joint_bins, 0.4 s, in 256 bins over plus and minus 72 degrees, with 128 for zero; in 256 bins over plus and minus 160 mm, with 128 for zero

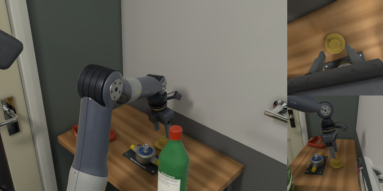R joints -6 24 84 -5 61 -158, 536 28 81, 20 -6 -98, -25 -97 1, 57. Torso joints 435. Camera -360 -497 809, 72 50 -48, 57 -82 1

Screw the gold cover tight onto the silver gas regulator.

132 142 110 137 150 115 132 128
